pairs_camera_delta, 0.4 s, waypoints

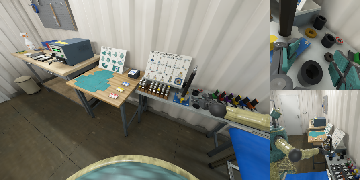R 548 79 779, 15 -19 97, 98 -8 -17, 76. Base. Camera 615, 0 -76 -64

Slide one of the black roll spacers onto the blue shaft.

position x=+20 y=+12 z=+10 rotation rx=+0.0 ry=-4.2 rz=+9.3 | base forward=+0 left=+0 turn_left=+0.0
